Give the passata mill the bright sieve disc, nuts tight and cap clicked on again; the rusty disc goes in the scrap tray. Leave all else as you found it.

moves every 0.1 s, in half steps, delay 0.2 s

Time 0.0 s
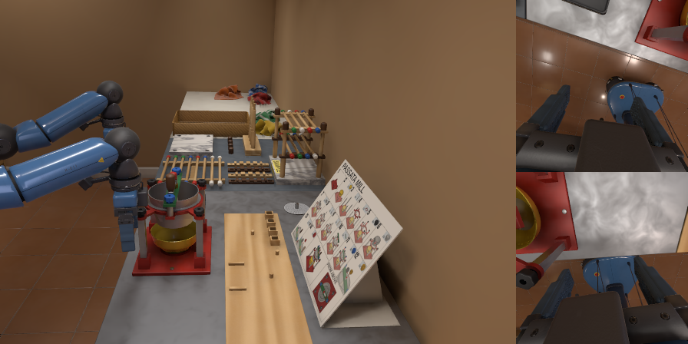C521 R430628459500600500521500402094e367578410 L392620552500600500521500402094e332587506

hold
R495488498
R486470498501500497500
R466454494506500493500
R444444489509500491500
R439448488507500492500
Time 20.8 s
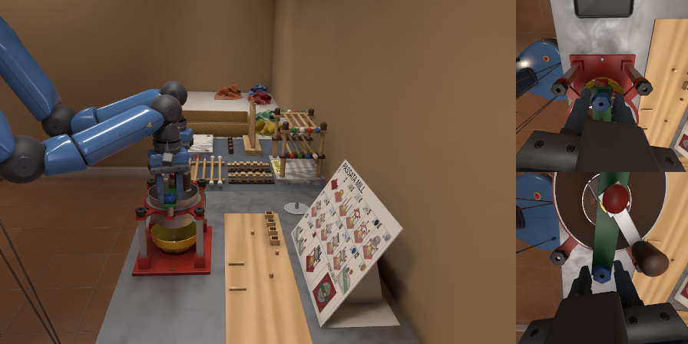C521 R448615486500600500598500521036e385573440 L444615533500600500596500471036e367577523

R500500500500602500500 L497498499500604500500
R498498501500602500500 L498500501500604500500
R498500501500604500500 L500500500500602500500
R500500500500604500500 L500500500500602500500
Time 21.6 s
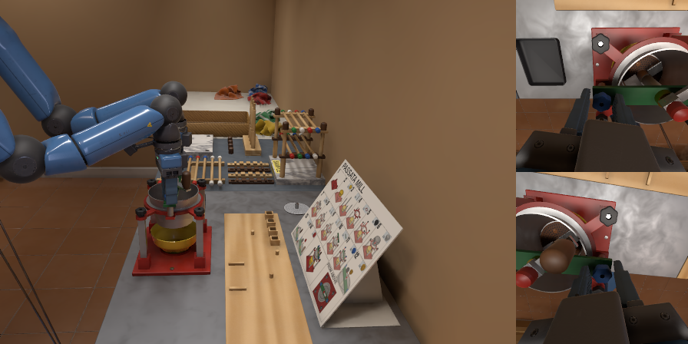C521 R448615486500600500521500402036e385573440 L444615533500600500471500404036e367577523

R500498500502602499500 L500498500500602500500
R499498498502604499500 L499500498500602500500
R497500499500604500500 L497500499500604500500
R498500501500602500500 L498500501500604500500
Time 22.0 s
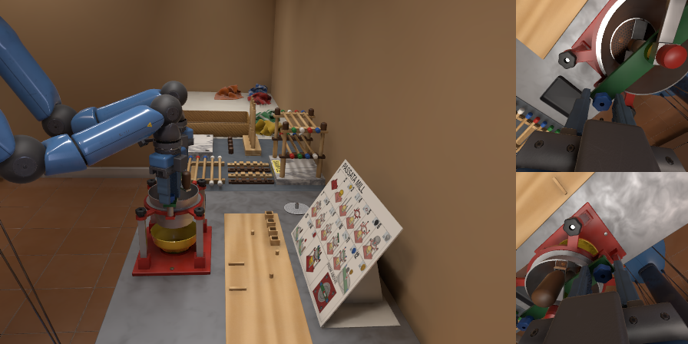C521 R448615486500600500445500416036e385573440 L444615533500600500412500452036e367577523

R500500500500602500500 L500500500500602500500
R500500500500602500500 L500500500500602500500
R500500500500604500500 L500498500500604500500
R500498500500604500500 L500498500500604500500
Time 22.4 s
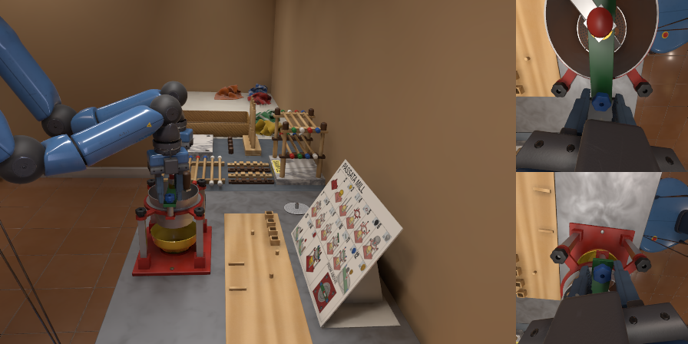C521 R448615486500600500401500489036e385573440 L443615533499600500407500537036e367577523

R500498500500596500473 L500498500500596500473
R500500500500560500500 L500500500500560500500
R500500500500522500500 L500500500499522498500
hold
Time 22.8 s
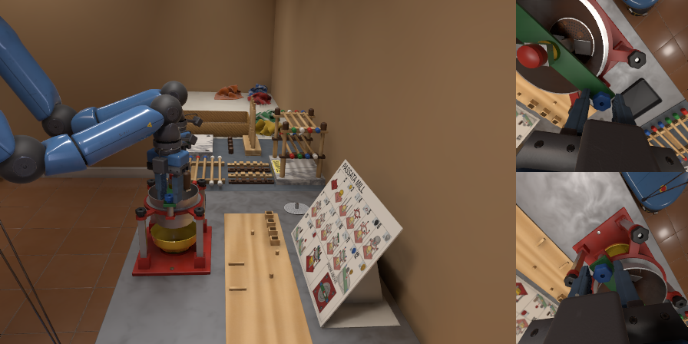C521 R448615486500600500409500542036e385573440 L444615533499600500440499580035e367577523

L499500498500500500500
hold
R500498500500492500500 L499500498500492500500
R500498500500454500500 L499500498500454500500
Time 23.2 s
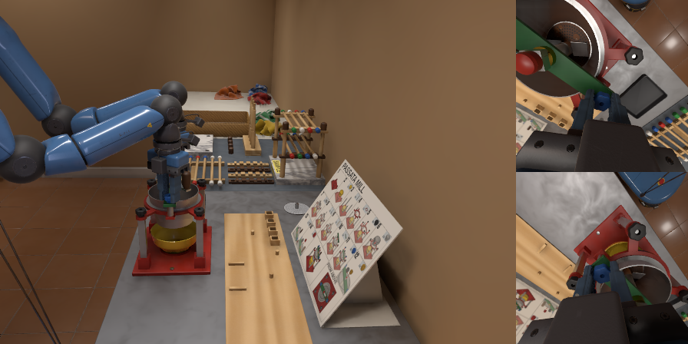C521 R448615486500600500410500544025e385573440 L444615533500600500442500582025e367577523

R500498500502412499500 L497500499500412500500
R500498500502394499500 L499500498500394500500
R500498500500392500500 L499500498500390500500
R500498500500390500500 L499500498500390500500
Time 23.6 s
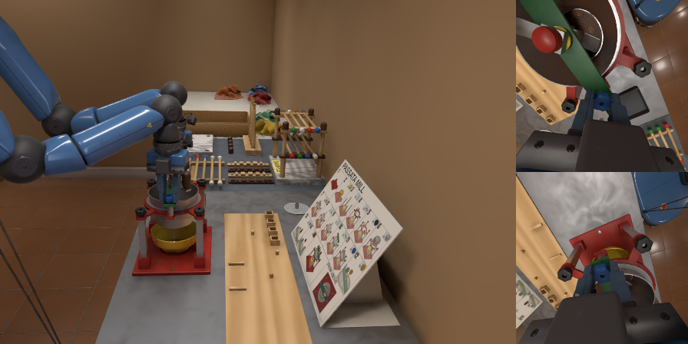C521 R448615486500600500400500491025e385573440 L444615533500600500408500539025e367577523

R500498500502390499500 L499500498500390500500
R500498500500390500500 L499500498500390500500
R500498500500390500500 L499500498500390500500
R500498500500390500500 L500500500500390500500
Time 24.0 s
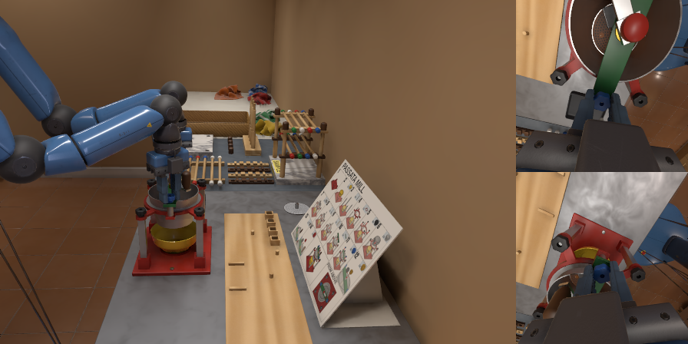C521 R448615486500600500440500420025e385573440 L443615533500600500409500458025e367577523

R500498500500390500500 L500500500500390500500
R500498500500390500500 L500500500500390500500
R500498500500390500500 L500500500500390500500
R500498500500392500500 L500500500500392500500
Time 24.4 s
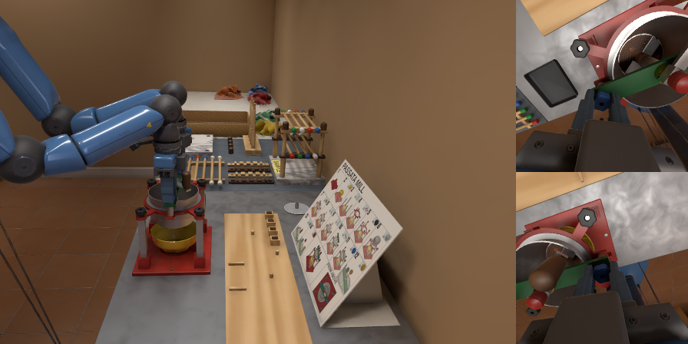C521 R448615486500600500519500402025e385573440 L443615533500600500470500405025e367577523

R500498500500392500500 L500500500500390500500
R500498500500390500500 L500500500500390500500
R500498500500390500500 L500500500500390500500
R500498500500390500500 L500500500500390500500
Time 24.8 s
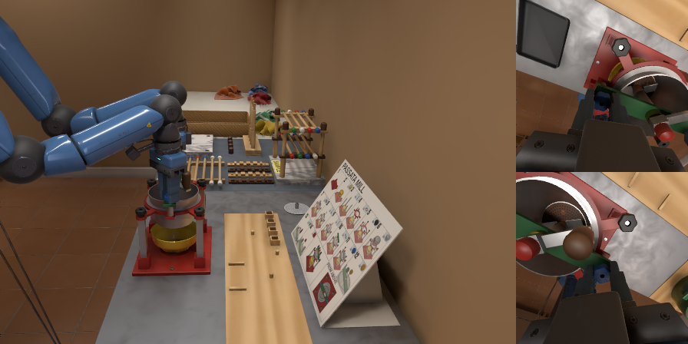C521 R448615486500600500585500448025e385573440 L443615533500600500550500414025e367577523

R500498500500390500500 L500500500500390500500
R500498500500390500500 L500500500500390500500
R500498500500390500500 L500500500500390500500
R500498500500390500500 L500500500500390500500
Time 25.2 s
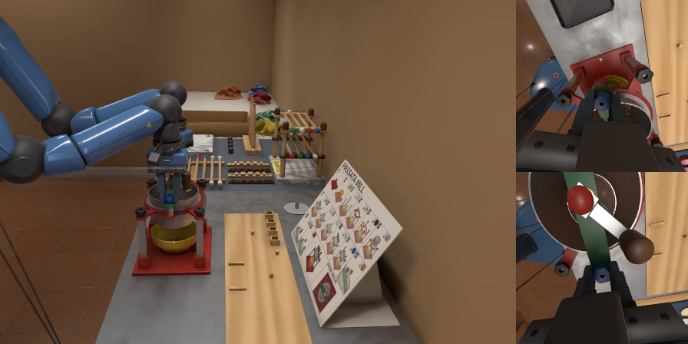C521 R448615486500600500596500528025e385573440 L443615533500600500598500479025e367577523

R500498500500390500500 L500500500500390500500
R500498500500390500500 L500500500500392500500
R500498500500398500511 L498500501500398500511
R500498500500436500500 L498500501500436500500
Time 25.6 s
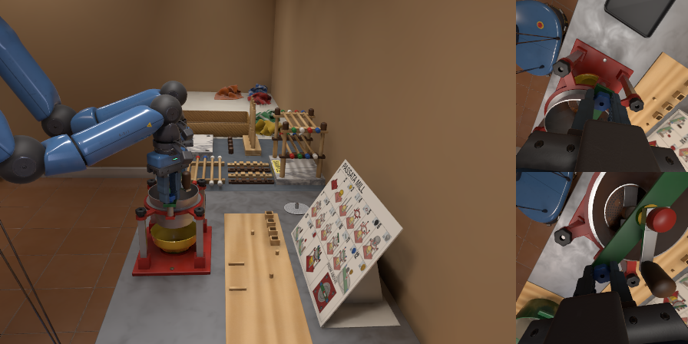C521 R448615486500600500544500590025e385573440 L444615533500600500581500558025e367577523

R500498500499476498500 L498500501500476500500
hold
R498500501500500500500 L500498500
hold
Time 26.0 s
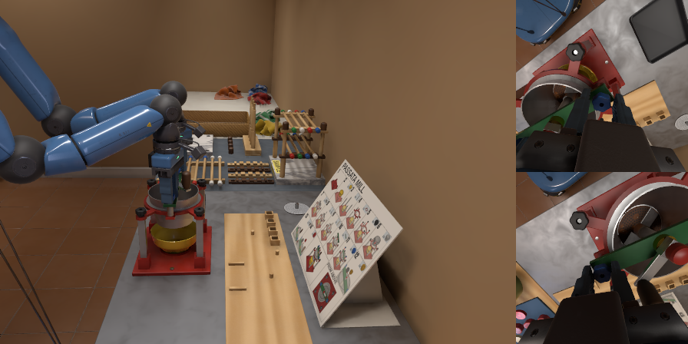C521 R448615486501600500516500599036e385573440 L443615533500600500561500579036e367577523

R499500498
hold
hold
hold
R500500500500544500500 L500500500500544500500
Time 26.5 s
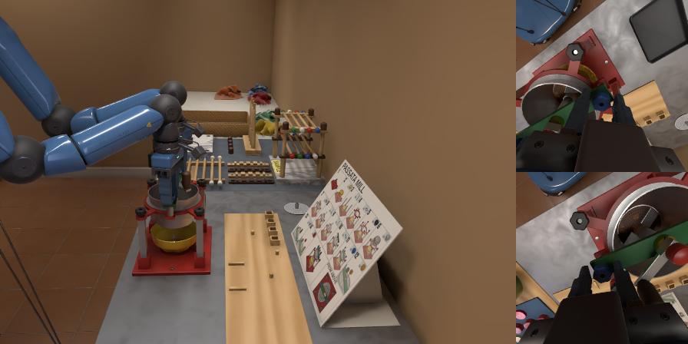C521 R448615486500600500516500599036e385573440 L443615533500600500561500579036e367577523

R500500500500588500500 L500500500500588500500
R500498500500602500500 L500498500500602500500
R498498501500602500500 L500498500500602500500
R498500501500602500500 L500500500500602500500
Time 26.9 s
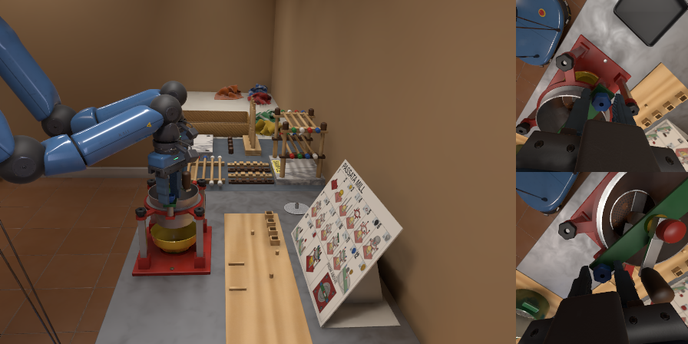C521 R448615486500600500570500571036e385573440 L444615533500600500596500529036e367577523

R500500500500604500500 L499500498500604500500
R500500500500604500500 L499500498500604500500
R500498500500602500500 L500500500500602500500
R500498500500602500500 L498500501500602500500
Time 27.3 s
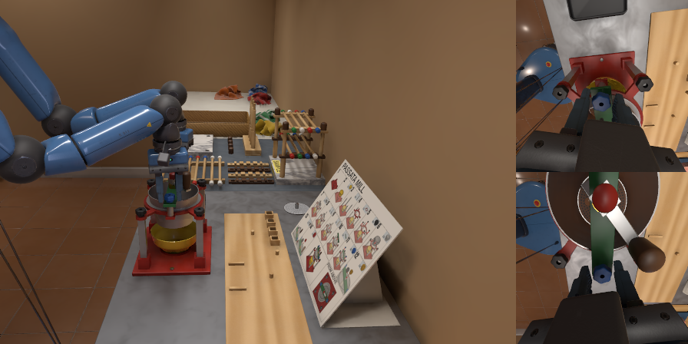C521 R448615486500600500599500510036e385573440 L444615533500600500592500462036e367577523

R500498500500604500500 L498498501500604500500
R499500498500604500500 L500498500500604500500
R499500498500602500500 L500498500500602500500
R498500501500602500500 L500500500500602500500
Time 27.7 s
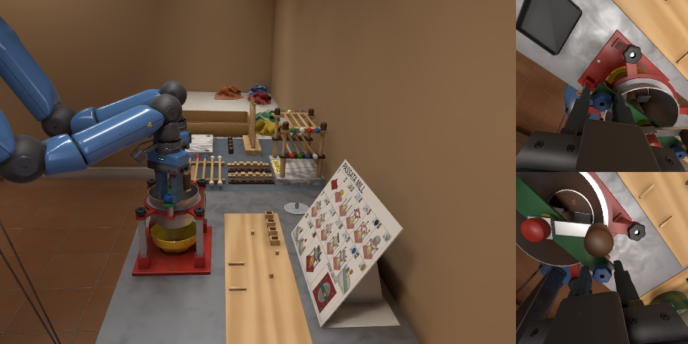C521 R448615486500600499571500430036e385573440 L444615533500600500529500404036e367577523

R498500501500604500500 L500500500500604500500
R500498500500604500500 L500500500500604500500
R500498500502602499500 L499498498500602500500
R500500500502602499500 L499498498500602500500
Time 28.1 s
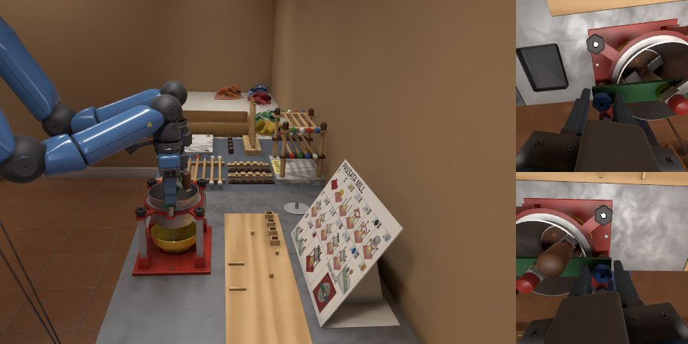C521 R448615486500600499511500401036e385573440 L444615533500600500462500407036e367577523

R500500500500604500500 L500500500500604500500
R500500500500604500500 L500500500500604500500
R500500500500602500500 L500500500500602500500
R500500500500602500500 L498500501500602500500
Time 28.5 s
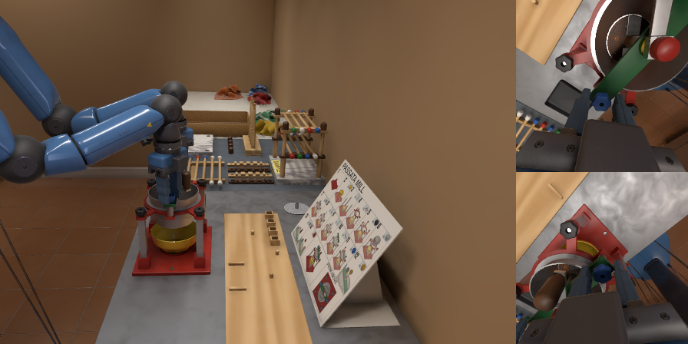C521 R448615486500600500430500428036e385573440 L444615533500600500404499470036e367577523

R500498500500604500500 L498498501500604500500
R498498501500604500500 L500498500499604498500
R497498499500596500473 L499500498499596498473
R499500498500560500500 L499500498500560500500
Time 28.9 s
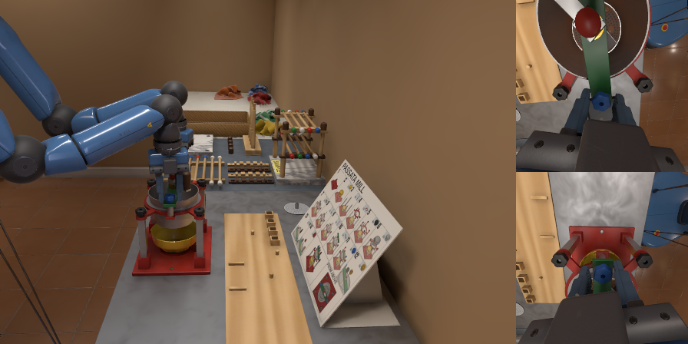C521 R448615486500600500401500489036e385573440 L444615533500600500407500538036e367577523

R500500500500522500500 L500498500500522500500
hold
hold
L500500500
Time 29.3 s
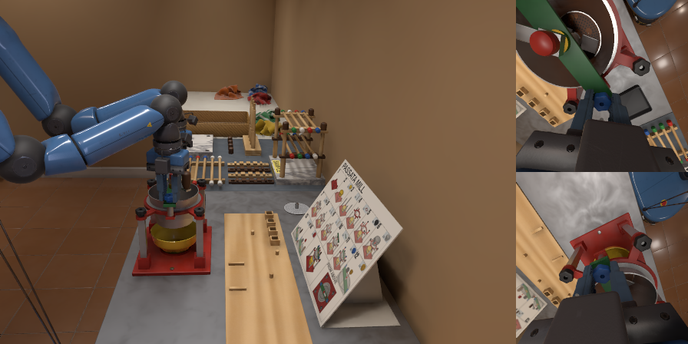C521 R448615486500600500401500517025e385573440 L443615533500600500421500561025e367577523

R500498500500492500500 L500500500500492500500
R500498500500454500500 L500500500500458500500
R500498500500416500500 L500500500500420500500
R500498500500398500500 L500500500500404500500
